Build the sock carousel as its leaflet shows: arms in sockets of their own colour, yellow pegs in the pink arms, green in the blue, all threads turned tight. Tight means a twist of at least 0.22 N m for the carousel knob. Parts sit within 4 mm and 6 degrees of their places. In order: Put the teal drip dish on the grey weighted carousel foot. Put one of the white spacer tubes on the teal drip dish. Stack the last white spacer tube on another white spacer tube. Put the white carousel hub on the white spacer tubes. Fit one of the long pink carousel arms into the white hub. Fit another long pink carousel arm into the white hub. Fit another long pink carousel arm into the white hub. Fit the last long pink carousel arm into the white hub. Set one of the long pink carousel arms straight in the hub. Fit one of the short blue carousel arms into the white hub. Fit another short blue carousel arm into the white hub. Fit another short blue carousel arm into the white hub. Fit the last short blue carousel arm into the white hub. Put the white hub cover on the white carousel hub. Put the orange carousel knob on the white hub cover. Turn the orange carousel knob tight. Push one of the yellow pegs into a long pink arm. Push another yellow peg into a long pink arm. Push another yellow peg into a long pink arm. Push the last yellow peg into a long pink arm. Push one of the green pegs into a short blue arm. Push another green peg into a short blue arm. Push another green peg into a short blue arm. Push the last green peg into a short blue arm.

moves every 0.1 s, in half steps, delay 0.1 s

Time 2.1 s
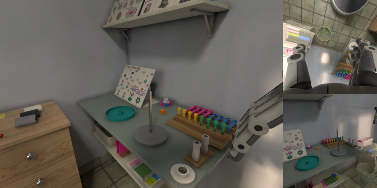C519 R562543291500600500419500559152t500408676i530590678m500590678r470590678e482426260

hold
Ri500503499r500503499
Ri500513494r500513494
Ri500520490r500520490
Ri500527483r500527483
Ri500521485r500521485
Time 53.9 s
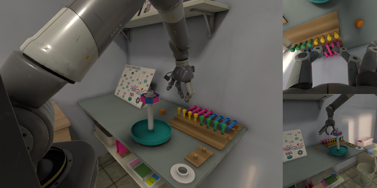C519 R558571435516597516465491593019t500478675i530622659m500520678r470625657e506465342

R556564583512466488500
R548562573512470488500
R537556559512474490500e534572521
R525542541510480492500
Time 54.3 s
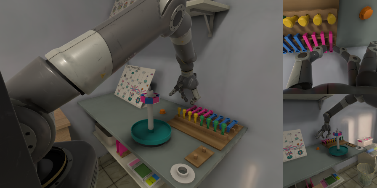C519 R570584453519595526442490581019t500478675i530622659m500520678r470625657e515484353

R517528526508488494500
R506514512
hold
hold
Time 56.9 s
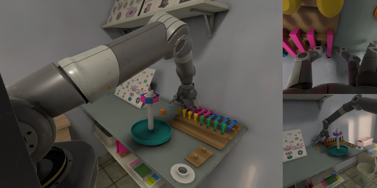C519 R573600462521592533433488573018t500478676i530622660m500519678r470625657e519497358

R500498500t500504500i500503497m500496500
Rt500501500m500496500
R500496500t500504498i500503497m500493497r500499501
R500492500t500514494i500500499m500478490r500494505
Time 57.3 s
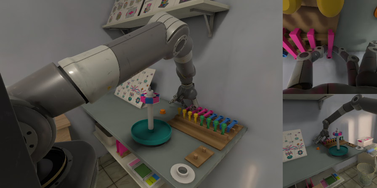C519 R573600462521592533433488573011t500481676i530621661m500516678r470625657e519497358

R500486500t500524489i500497503m500466481r500493506
R498474500t500525487i500494505m500464479r500492506
R496464500500502500500t500525487i500494504m500464479r500492506
R488454496500510500500t500525488i500493505m500463479r500492506
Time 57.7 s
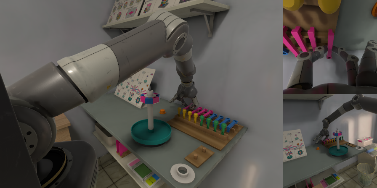C519 R573596462521592533433488573007t500483675i530616664m500514677r470618662e518495357

R474444495500520500500i500495504r500492505
R454436489500534500500i500493504r500492505
R438432481500546498500i500497502r500492505e432418506
R427428472500556496500r500492505e416414506
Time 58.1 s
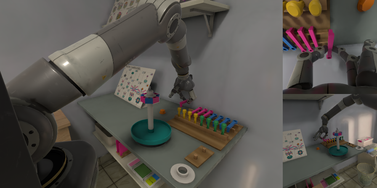C519 R567585461526592530445488583007t500484675i530608670m500514677r470608669e511483357

R423426462500562496500r500492505
R425424456498562496500
R427424450498562498500
R429426446498562498500
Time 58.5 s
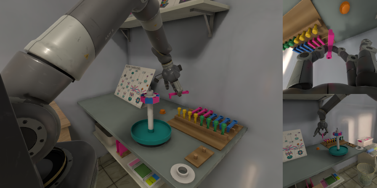C519 R551568453539591517486488598007t500484675i530604673m500514677r470599675e492465357

R429426444496560496500
R429428444496562498500
R429432444496564498500
R429434444496566500500e462484497
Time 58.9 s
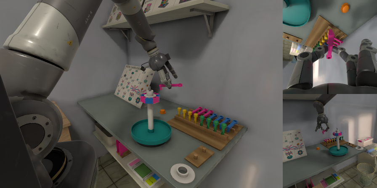C519 R535552440544590497532487594007t500484675i530605672m500514677r470598676e476454354

R427438446496568500500e470488497
R429444444496572502500
R429450446496574502500
R431458448498574502500
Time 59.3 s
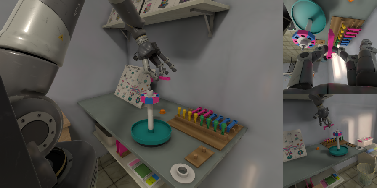C519 R520538427537590476575487565007t500484675i530605672m500514677r470598676e468450352

R435466449500576502500
R441476451500576504500
R447488453500576504500
R453500453502576502500
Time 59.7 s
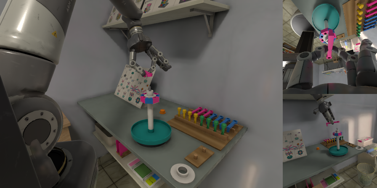C519 R505530415517591461598488514007t500484675i530605672m500514677r470598676e464448349

R459512453502574502500
R469526451502574502500
R479540450502572500500
R489546452502566500500
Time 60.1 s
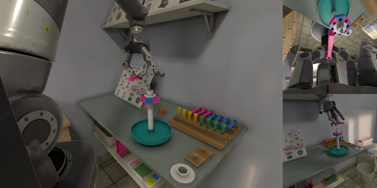C519 R495533404494592460590488458007t500484675i530605672m500514677r470598676e463444343

R495546456502556500500
R499538468502540500500
R502526480502524500500
R502512492500510500500
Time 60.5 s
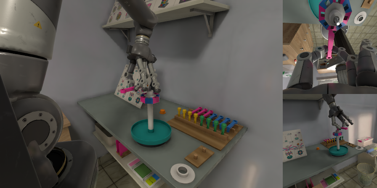C519 R493543395478592468565489424007t500484675i530605672m500514677r470598676e463442338

hold
R500500500500500500500
hold
R500500500
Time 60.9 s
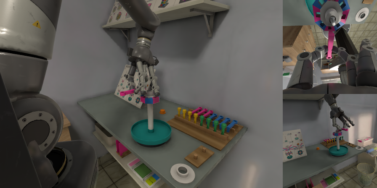C519 R493544394477592469561489421007t500484675i530605672m500514677r470598676e463442337

R500504502
R500508500502502498500e506500494
R498512500502504498500
R500514498502506500500
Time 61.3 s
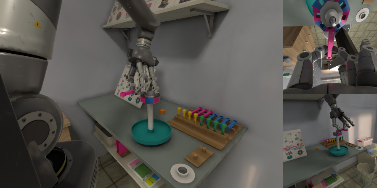C519 R493545394477592469560489421007t500484675i530605672m500514677r470598676e464442337

R500516500502504500500
R500516500
R500518500
R500520500
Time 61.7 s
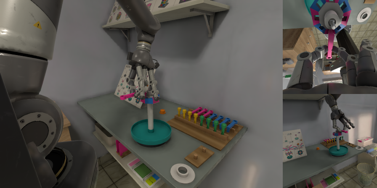C519 R493549394477593471558489419007t500484675i530605672m500514677r470598676e464442337

R500518500
R500512500
R500506500
hold
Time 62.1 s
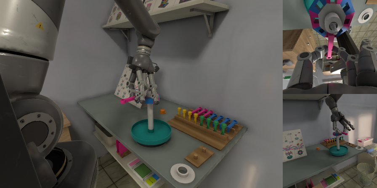C519 R493553394477593471558489419007t500484675i530605672m500514677r470598676e465443339

hold
Rt500518492m500471485
R500498500t500506498i500501499m500489496
R500496500t500499500i500501500m500501500
R500494500t500498500i500501500m500502500
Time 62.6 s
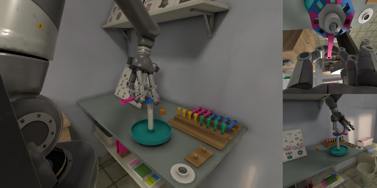C519 R493553394477593471558489419009t500483675i530603673m500515677r470598676e465443338

R500492500t500497500m500503500
R500484500
R506470498500498498500i500501499r500502499
R514456496502496498500t500499500i500509494m500501500r500511494
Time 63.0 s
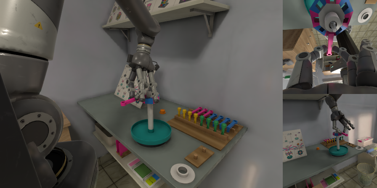C519 R493550394477593471558489419015t500480675i530604673m500518678r470598676e465442338

R528444493504496494500t500498500i500512492m500502500r500518488
R548438491508494490500i500517487r500518488
R568442492512490484500i500511491r500515489
R586456498516490478500i500509493r500510492
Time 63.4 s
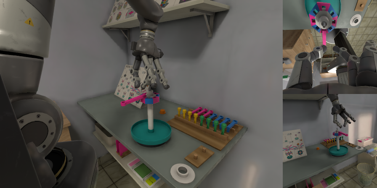C519 R502537393484596475561490421018t500478675i530615665m500520678r470617664e462440332

R594480510517490476500i500509492
R594502520519490474500i500509492r500503497
R591526534521492474500i500505496
R585542544521494476500i500505496r500502498
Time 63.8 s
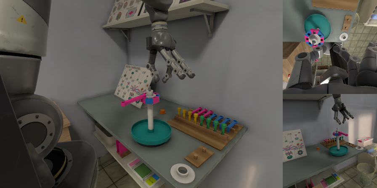C519 R523534396504599488565488425019t500478675i530621660m500520678r470622659e462439328

R581554552520494478500r500504496
R573560558518496480500
R567564565516496484500
R564566569514496486500e541530549
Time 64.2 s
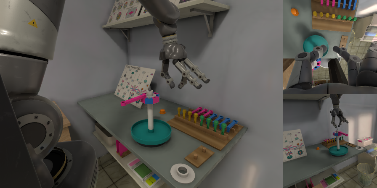C519 R540546408519598501566488426019t500478675i530623658m500520678r470622660e467442335

R564566569512498486500
R560566571512500488500
R556568573510500490500
R558568573510500492500
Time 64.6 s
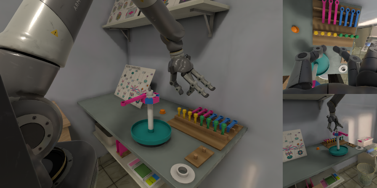C519 R555560423527596508566488426019t500478675i530623658m500520678r470622660e477450348

R558568573508500492500
R556570573508502494500
R554572573508504494500
R556572569508506492500
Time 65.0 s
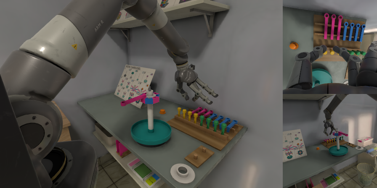C519 R568575439531594512565488425019t500478675i530623658m500520678r470622660e487465362

R549566561506508494500
R541558551506508494500
R529544535
R516528522504502496500
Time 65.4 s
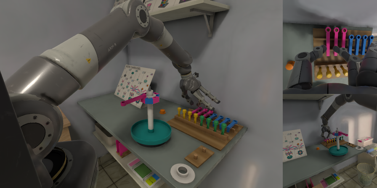C519 R579588451536593513560488421019t500478675i530623658m500520678r470622660e494484373

R508512510
hold
hold
hold
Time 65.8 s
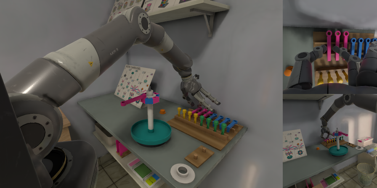C519 R580591453537592514560488421019t500478675i530623658m500520678r470622660e495488375

R498514500
R498524500500502502500
R498532500
R500530500
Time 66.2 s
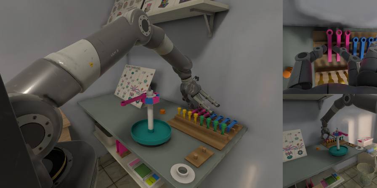C519 R580594453536592513559488420019t500478675i530623658m500520678r470622660e495490376

R498520500e508506498
R496510502e506502496
R492502508e498502500
R488500514e492504506
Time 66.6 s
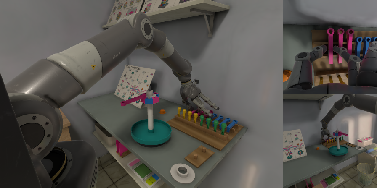C519 R580598454536592514559489420019t500478675i530623658m500520678r470622660e497492376

R492502510
R500506500
R502510498
R500510498
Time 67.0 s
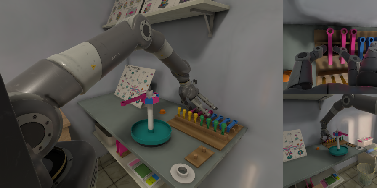C519 R578599455536592513559488420019t500478675i530623658m500520678r470622660e496493377

hold
hold
hold
R500500500t500504500m500496500r500503497
R500502500
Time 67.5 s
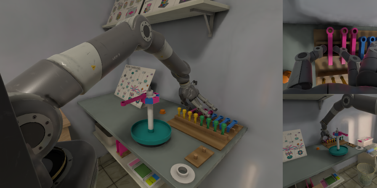C519 R578600455536592514559489420019t500478675i530623658m500520678r470622660e496493377

R500500500
Rt500504500m500496500
R500498500t500499500m500501500
R500496500t500508497i500499500m500486494r500502498
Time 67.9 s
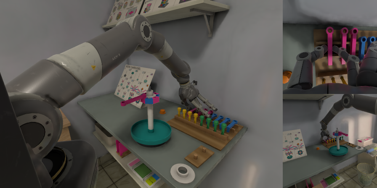C519 R578600455536592514559489420012t500481676i530623658m500517678r470621660e496494378

R500492500t500518492i500496503m500471486r500498501
R500486500t500525487i500493506m500463479r500495504
R500474500i500494505r500494505
R498462498500498500500t500525488i500495504r500495504
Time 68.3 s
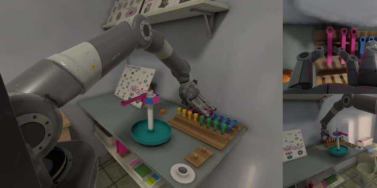C519 R578599455536592514559489420007t500483675i530616665m500513676r470615665e496493377

R492448496500492500500i500495503r500496503
R484436492500484500500i500496503m500464480
R468426485500474502500
R452420479498464502500
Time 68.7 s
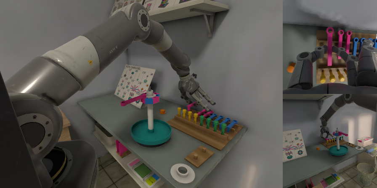C519 R577588454536592516564489424007t500483674i530607671m500514676r470610669e494484373

R435418473498454502500i500501499r500499501
R423422472498448502500
R415430468498448502500
R409436468498446502500e486432416
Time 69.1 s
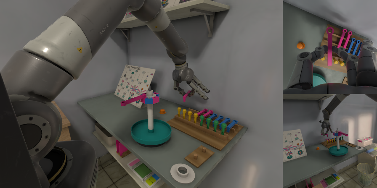C519 R563570449528592526586488450007t500483674i530606672m500514676r470608670e490465359

R405440470500446502500e486442416
R405442470500446502500e482450424
R401444470498446502500e478456430
R401446468498448502500
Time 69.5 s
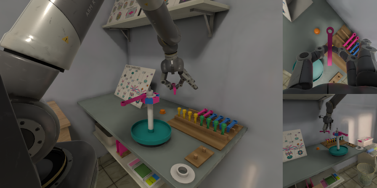C519 R542556442516592536598487488007t500483674i530604673m500514676r470608670e485451341

R403450464498448504500
R403456460498450504500
R403468454500454504500
R405480450500458504500
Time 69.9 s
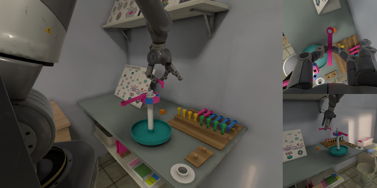C519 R520545435502592538595487527007t500483674i530604673m500514676r470608670e477442327

R417496450498468504500
R433508455498476502500
R453512465500486502500
R471510477500494504500
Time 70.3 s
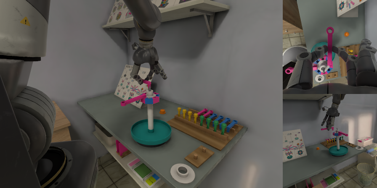C519 R501543424492592538586487550007t500483674i530604673m500514676r470608670e466437318

R488506490
R498504498498498502500
hold
R500500500
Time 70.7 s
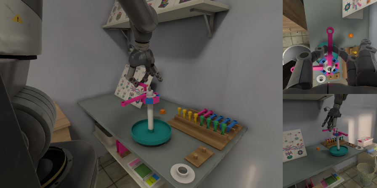C519 R498545421490592537584488553007t500483674i530604673m500514676r470608670e464436317

hold
R500502500
R500506500498498502500
R502512502496496504500
R502514502
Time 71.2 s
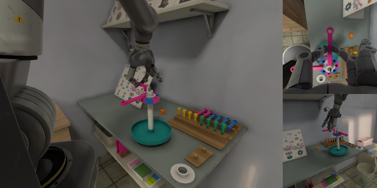C519 R497546421489592537584489554007t500483674i530604673m500514676r470608670e465437317

R500516500498498500500
R500516498
R500518500500500500500
R500520500
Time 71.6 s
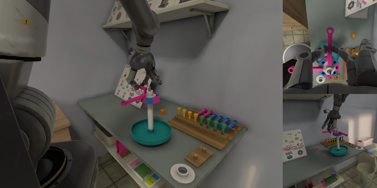C519 R498549421487593535583491555007t500483674i530604673m500514676r470608670e468438319

R500518500
R500514500
hold
hold
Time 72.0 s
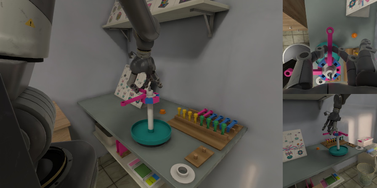C519 R498553421487593535583491555007t500483674i530604673m500514676r470608670e470438320

hold
Rt500513495i500502499m500481492
R500498500t500499500i500501500m500499500
R500496500t500499500m500501500
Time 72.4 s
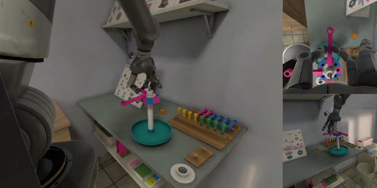C519 R498553421487593535583491555007t500483675i530604673m500514677r470608670e470438320

R500494500t500498500m500502500
R500490500i500499501
R500482502i500501499m500501499r500501499
R506468504498494498500t500499499i500502499r500502499
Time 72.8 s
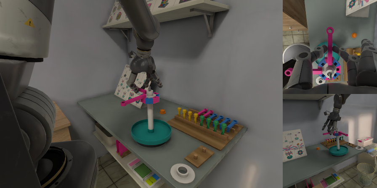C519 R498552421487593535583491555013t500480675i530604673m500517677r470608670e469438320

R514454508494488496500m500501500
R530446515488476490500t500499500i500502499e522508512
R544448521484462484500i500505496m500501501r500504497e541518525
R559464523479450476500t500499501i500508494m500502501r500509493e551526543
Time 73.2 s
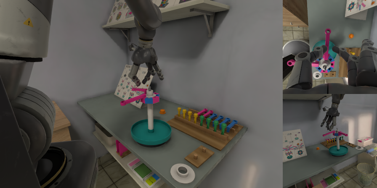C519 R501542423488595529576490564014t500480674i530606671m500518677r470610669e470438321

R567486525477442468500t500499501i500514489r500509493
R573514524479438462500t500499501i500515489r500509492
R577540522483436462500i500511492m500501500r500507494
R582558520489436464500t500499500m500501500
